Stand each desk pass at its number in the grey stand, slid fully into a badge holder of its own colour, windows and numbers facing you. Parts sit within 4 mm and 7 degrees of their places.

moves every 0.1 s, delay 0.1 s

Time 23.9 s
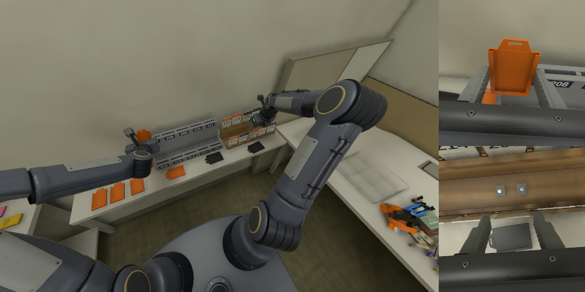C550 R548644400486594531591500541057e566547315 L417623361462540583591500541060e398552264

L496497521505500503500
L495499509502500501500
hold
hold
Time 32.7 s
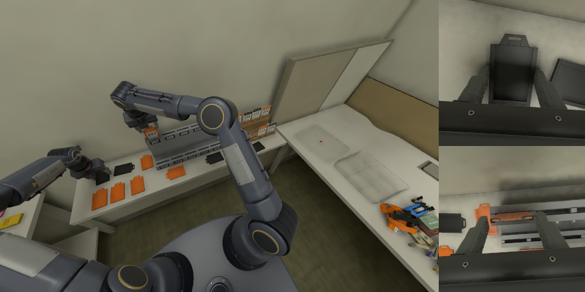C550 R417621373486594531591500541057e499563327 L349671337490598518587500549060e374578259

hold
R501496499 L501496499501500501494
R502485499 L502484500503499502500
R505474500 L505472500506497503500
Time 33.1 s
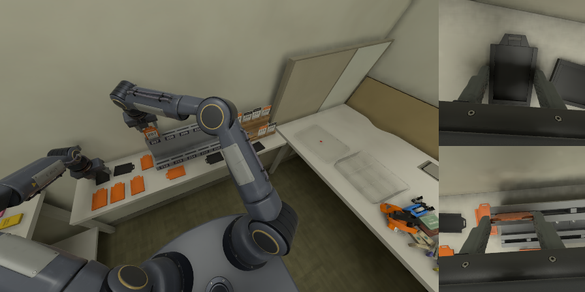C550 R417620373486594531591500541058e499563327 L349670337489598518587500549060e374578259

R515473501 L516466502510496505500
R527480503 L527468504514495508500
R542491507501500501500 L537472506516494509500
R551499508 L540476506516494510500
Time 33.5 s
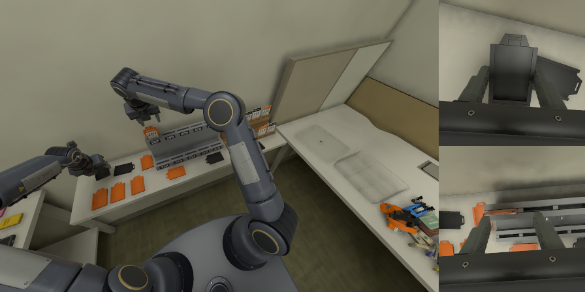C550 R426611374485594532591500542058e508556326 L359656339477591535583499556060e383561252

R553505508 L539480506515495510500
R550506507 L538482506514495509500
R549508507500501500500 L538483505513496509500e523484506
R551508507501501500500 L541483506514496510500e514491505
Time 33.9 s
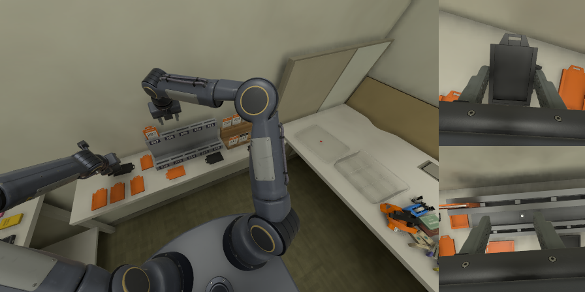C550 R444613378485593532591501542058e522551326 L373649342464580549580499560060e393551254

R551509507 L541483507515497510500
R554510508e539493493 L544481509516498511500
R554511508 L544481509516499512500
R554512508501500500500 L545481509517501512500
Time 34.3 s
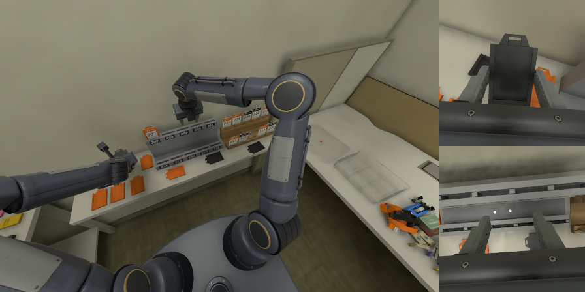C550 R469618382485593533591500541058e543546321 L392641345450559563578499563060e398550260

R553512508 L544482509517502512500
R554512508 L544482508516503512500
R554512508 L543483508515503511500
R555513508 L543483508516504511500
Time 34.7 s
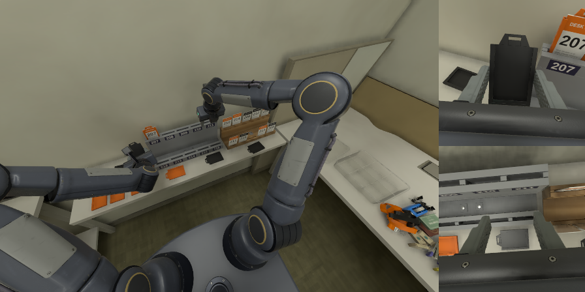C550 R488623385485593534591500541058e552544317 L408635349445537575580499560060e401553270

R554513508501500500500 L542484509516505511500
R553514508 L542484509516506511500
R554515507 L541484510516507511500
R553516507501501501500 L540484511516507510500
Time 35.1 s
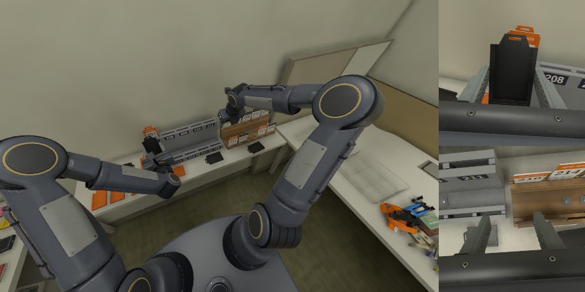C550 R513630390484592535591500541058e562543310 L428627354449507585586499552060e413561289

R551520507 L537485515516507509500
R546523507e516508503 L531486518515507508500
R534527505 L519489522512507507500
R518528502 L505494524508505505500
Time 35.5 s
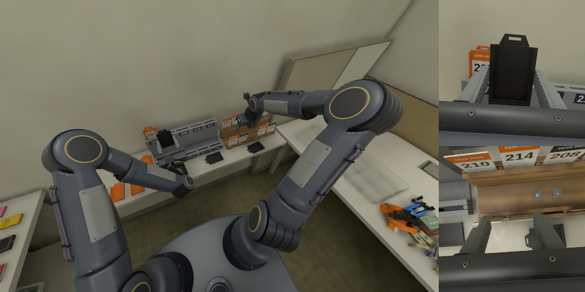C550 R531640393483592536592501540058e568546310 L440622362458483589590500543060e422567298

R504520499 L496498518
R500509498 L496499508
L498499500500500500500
R500498499 L499499498
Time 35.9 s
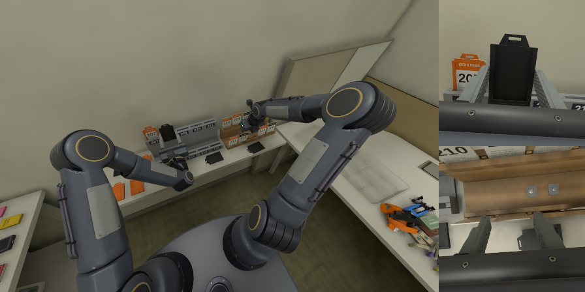C550 R533645393484592536592501540058e569547312 L439621367460480589591500541060e422568299

R500499499
hold
R499499499
R498499498 L498500498
R498499498 L498500497
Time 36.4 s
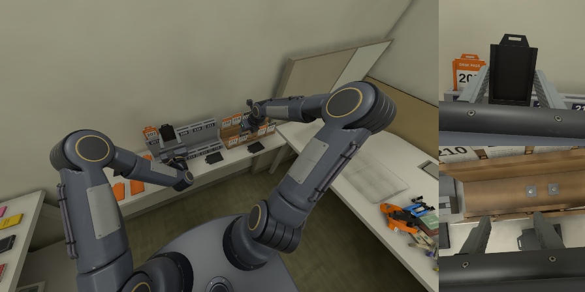C550 R533645393484592536592501540058e569547313 L439621366460480589591500541060e421568299

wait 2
L500499499
L499499500
L496499508501500500500
L491498519
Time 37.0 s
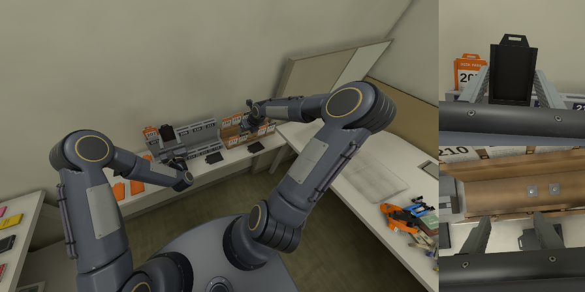C550 R533645393484592536592501540058e568547313 L439622367460480589591500541060e421569299

R499499499 L487499526
L486500528
L489502522e499505502
L492504515e501504503
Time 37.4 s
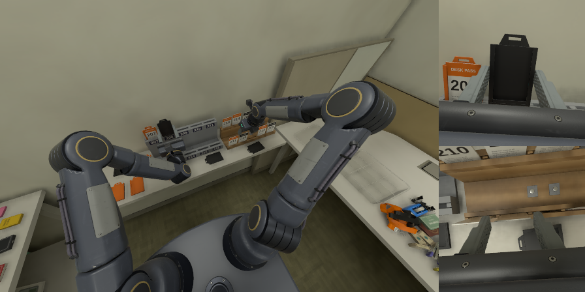C550 R532645393484592536592501540058e569547312 L434622378459479589591500541060e419571300

L497507506
L499510501
L499513499
L499515499
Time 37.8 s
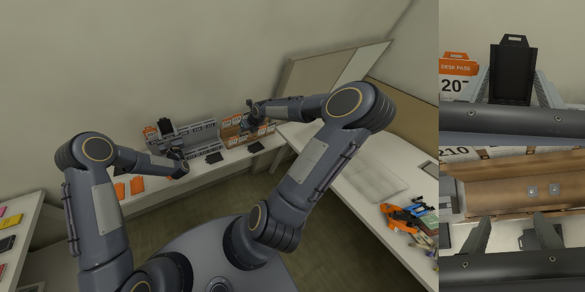C550 R532645393484592536592501540058e568547312 L433625381460479589591500541060e420574302

L500514498
L500510498
L500505499
hold
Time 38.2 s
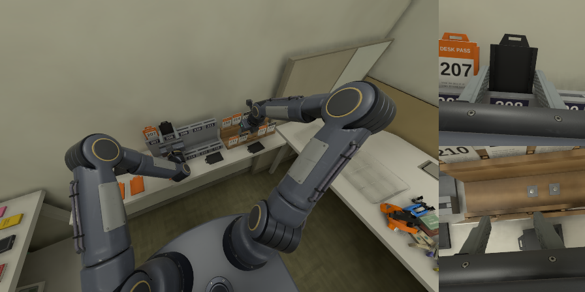C550 R532645393484592536592501540058e569547312 L433630380460479589591500541060e420577304

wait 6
L500499498500500500510
L500499498500500500505
hold
L500499499
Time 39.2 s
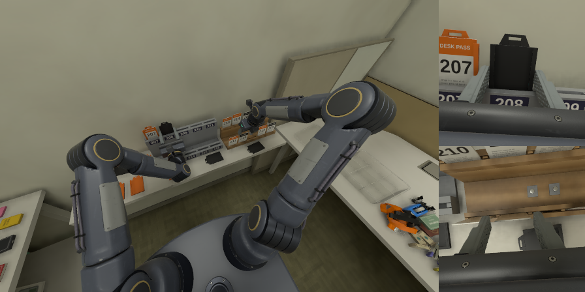C550 R532645393484592536592501540058e569547312 L433631380460480589591500541060e420578304

L502499493500500499500
L507499482499499497500
L511499474498497494500
L512500475496494489500
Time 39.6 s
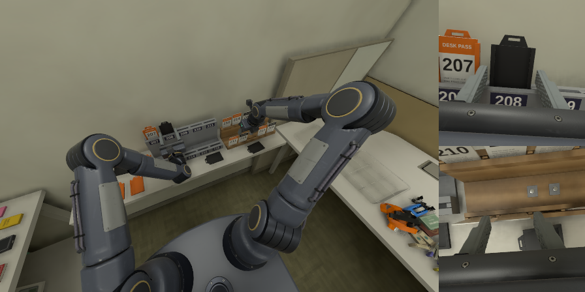C550 R532645393484592536592501540058e569547312 L434631377459481589591499542065e420577303

L512501479494491485500
L514502482493490483500
L516504484493491483500e506497500
L517505486494491483500e506500502
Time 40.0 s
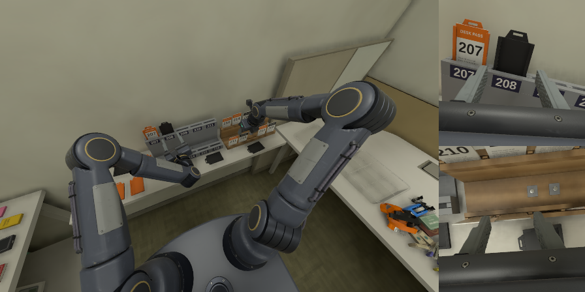C550 R532645393484592536592501540058e568547313 L441632368446499584583484553065e422575303

L518505489494491483500
L519506490493491483500
L519506491493491483500
L519506492494491483500
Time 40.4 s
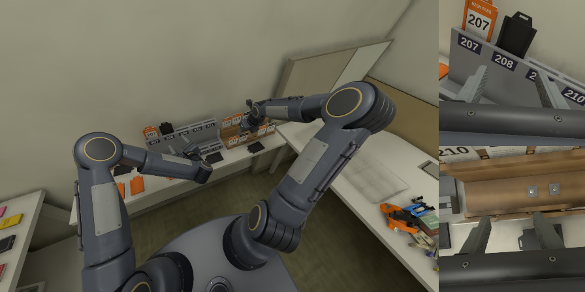C550 R532645393484592536592501540058e568547313 L448634364439518577572472564065e423576304

L519507493494491483500
L519507494493491484500
L520507495493491484500
L521508495493491483500
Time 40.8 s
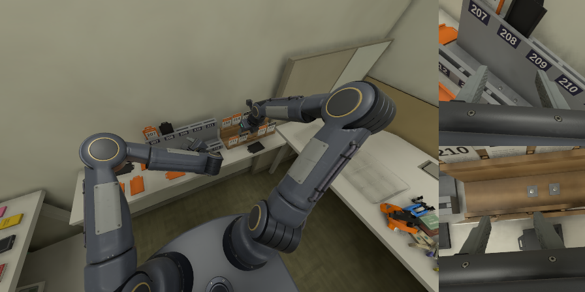C550 R532645393484592536592501540058e568547313 L456637362436540566554463575065e425579306

L520508496494491483500
L520508496494491482500
L519508497494491483500
L520508497493491483500
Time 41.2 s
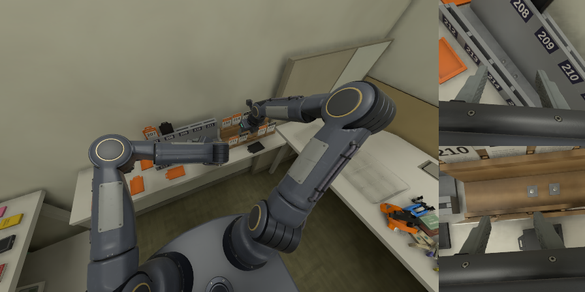C550 R532645393484592536592501540058e568547312 L466641360442563551531459586065e427584309

L520509498493491483500
L520509498494492483500
L519509499494492483500
L519509500494491483500
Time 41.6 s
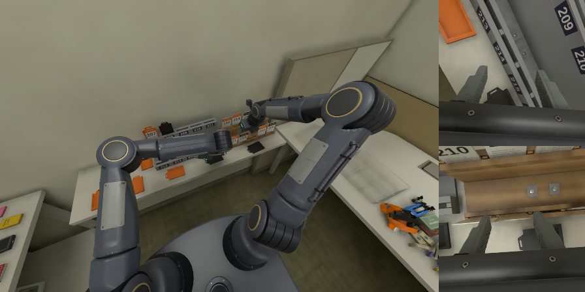C550 R532645393484592536592501540058e568547312 L473644360452579539513462592065e428587310

L519510500493491483500
L519510501493491483500
L518511502494491483500
L518512502494491483500
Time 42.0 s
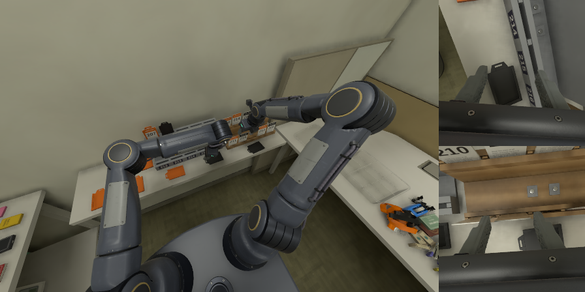C550 R532645393484592536592501540058e568547312 L481649361469591526492470595065e429593312

L517513503494491483500
L515514504494492483500e494524503
L512516505494491483500
L508518505493491482500
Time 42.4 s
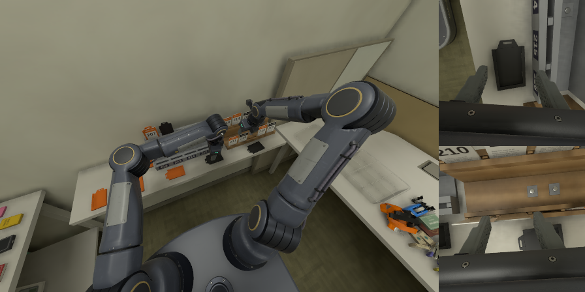C550 R532645393484592536592501540058e568547312 L489654363489598515474483595065e428601314

L505519505494492484500
L502520503496494488500
L500517500498496492500
L500509499
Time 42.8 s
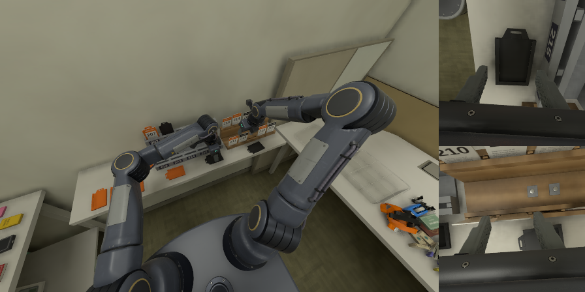C550 R532645393484592536592501540058e568547312 L491664365511599506460499592065e422612313

hold
L500499499500500500500
hold
L498501500
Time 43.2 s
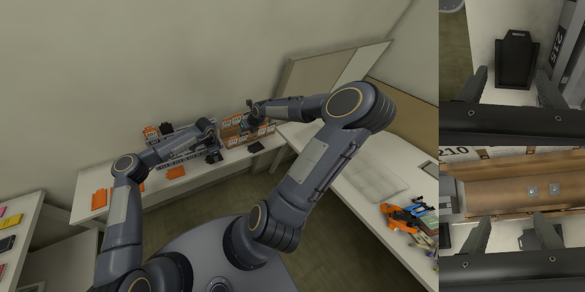C550 R532645393484592536592501540058e568547312 L491665365513599506459500591065e422612313

L498505501
L498508501500500501500
L499508500
L499506499
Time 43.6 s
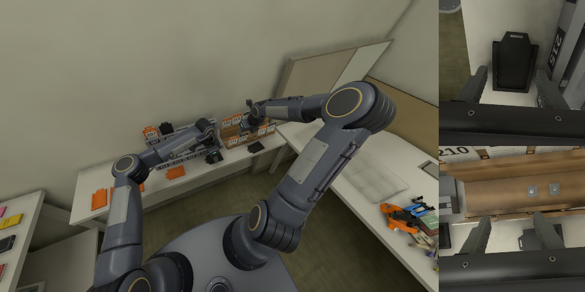C550 R532645393484592536592501540058e568547312 L491667366513599506459500591065e422613313

L499506498
L499506498
L500505499
hold
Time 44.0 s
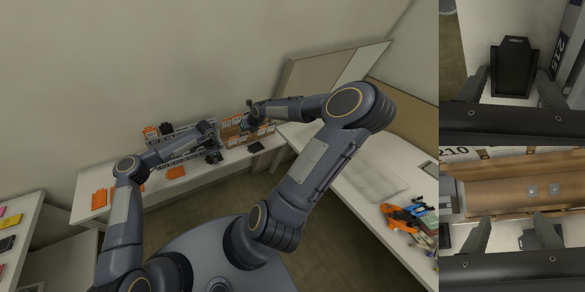C550 R532645393484592536592501540058e568547312 L491670365512599506459500591065e422615313

L500500499
hold
hold
L499499499500500500491
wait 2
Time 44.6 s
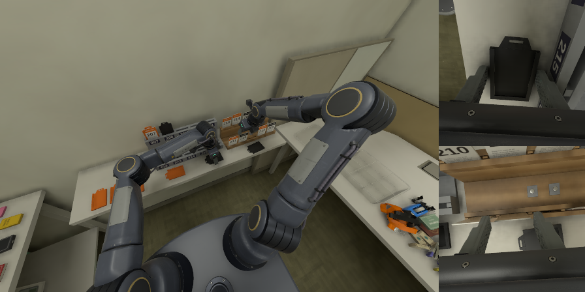C550 R532645393484592536592501540058e568547312 L491671366512599505459500591065e422615313

hold
hold
L500499498500500499494
L500497498500502501500
L500492499501505504500
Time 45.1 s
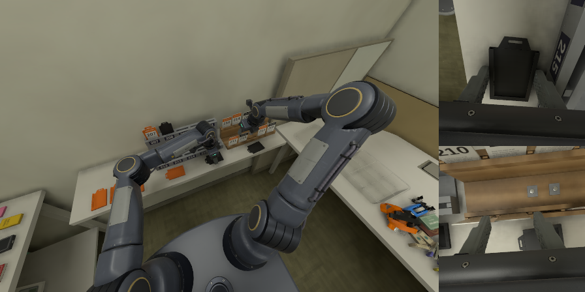C550 R532645393484592536592501540058e568547312 L491671366512599505459500591060e422615313

L500489499503508507500
L499488499505511509500
L499489499506513511500
L499489499506514512500
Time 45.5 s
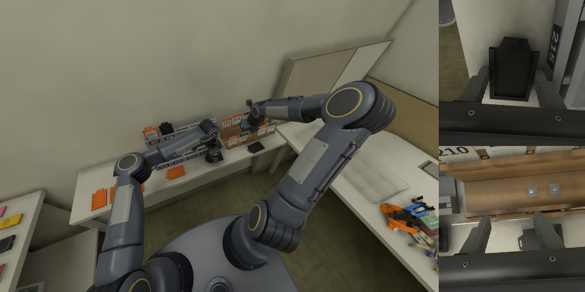C550 R532645393484592536592501540058e568547312 L491667365505600508470494595060e425611314

L499488498506514512500
L499488498506514512500e511489501
L498489498506514512500
L498489498507514513500
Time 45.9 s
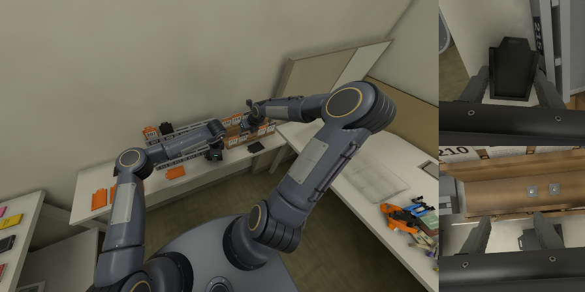C550 R532645393484592536592501540058e568547312 L490663365490598517491482598060e429605314

L497488498507514512500
L498488497507513512500
L498488498508513512500
L498489498508513512500
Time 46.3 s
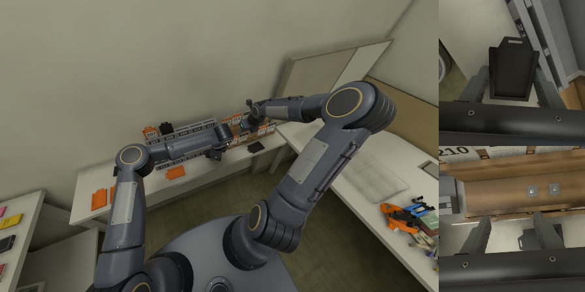C550 R532645393484592536592501540058e568547312 L490658365476592531518473595060e433598314

L497488497508513512500
L496488497508512513500
L496487497508512513500
L496488497508512513500
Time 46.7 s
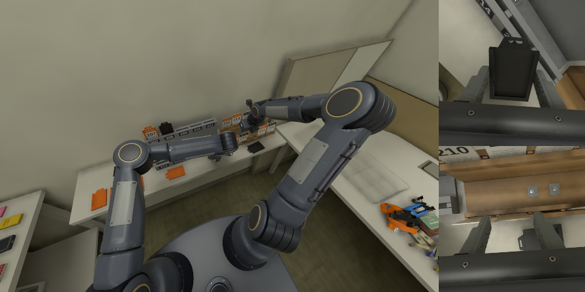C550 R532645393484592536592501540058e568547312 L489654364468584544537468587060e434594313

L494488498509511513500
L494488498510511514500
L493488498509511514500e502490497
L492488499509510514500e501491497
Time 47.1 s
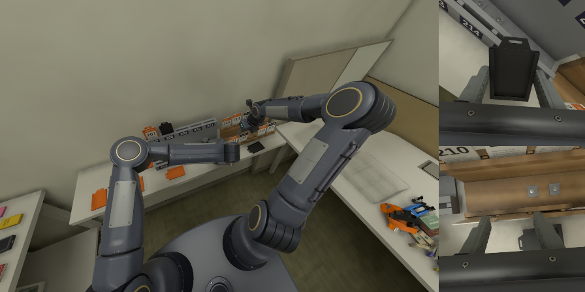C550 R532645393484592536592501540058e568547312 L487649364462570560557467575060e435588312

L491490501509509514500e501493498
L490492502510509514500e503493498
L489495504510508515500
L490499506509508515500
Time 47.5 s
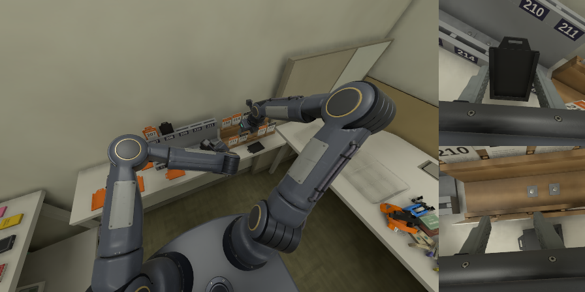C550 R532645393484592536592501540058e568547313 L483645365459553574574472562060e436585311

L491502508509507516500
L492504509508507516500
L493505509508507516500
L493505509508507516500
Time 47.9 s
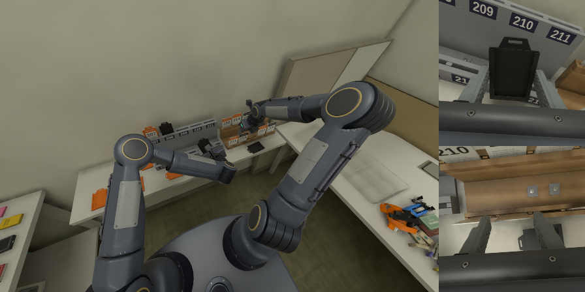C550 R532646393484592536592501540058e568547313 L479646368457534584585483550060e439584311

L493504510508506515500
L494502511506504512500
L495501509503502508500
hold
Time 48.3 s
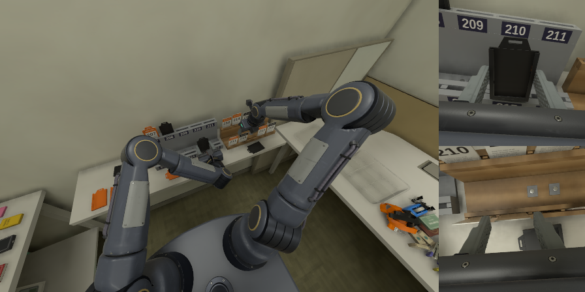C550 R532645393484592536592501540058e568547313 L477648373459515590591499541060e443587312

L499499500
hold
hold
R500501498501499500500 L497501504501500500500
R500503498502499500500 L495504509502501500500
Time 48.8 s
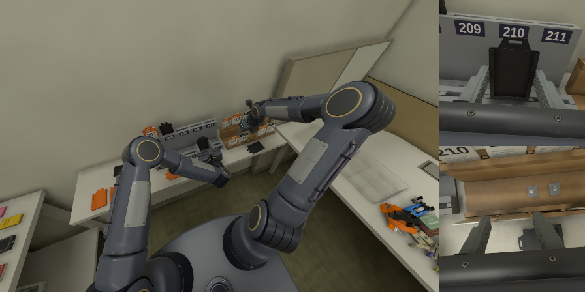C550 R532645393484592536592501540058e568547313 L476648374459514590591500541060e443587312

R501504498 L496508507
R500504499 L498510502
R500504499 L500513499
R499504499 L500515499
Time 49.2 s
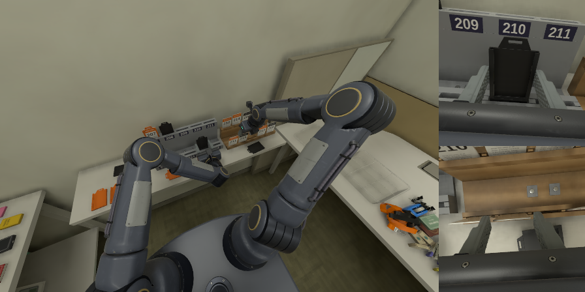C550 R533647393483591537591500541058e569547313 L475651377460513591591499540060e443590313

R499505499 L499514499
R499504499 L499509499
L500505499
L500501499
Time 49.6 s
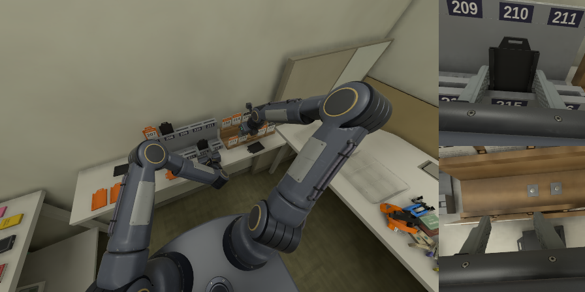C550 R533650393483591537591500541058e568548314 L475657377460513591591499541060e444594314

hold
R500499499
R500499499500500500492 L499499499500500500510
L499499499500500500505
hold
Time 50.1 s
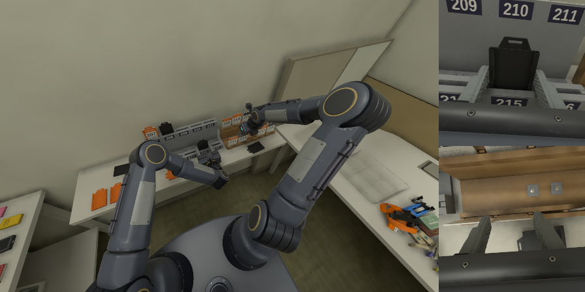C550 R533650393483591537591500541056e568548314 L475658377460513591591500540060e444594314

hold
hold
R499499499500500500494
R499498499 L501499497
R499492498 L505499487500499498500
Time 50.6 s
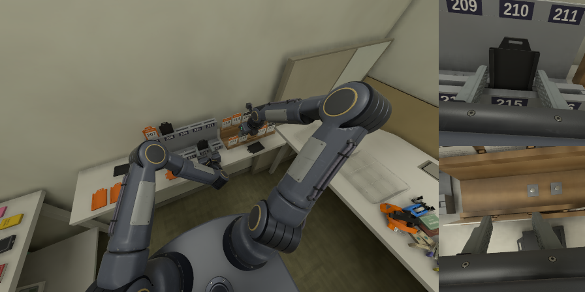C550 R533650393483591537591500541053e568548314 L475658377460513591591500541065e444594314

R500484498 L509499477498499496500
R501475497 L509498474496498491500
R501470494 L504498477494496486500
R500467488 L498497479492495483500
